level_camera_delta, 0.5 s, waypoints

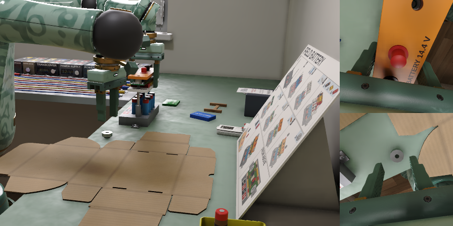R -152 288 1023, 0 100 0, -43 0 -90, 44. L -70 240 1217, 0 100 -1, -99 0 16, 59. Base. Camera 352, 1 26 96, 100 -3 0

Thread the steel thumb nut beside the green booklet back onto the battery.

R500500500 L500523500500500500490 B500500500
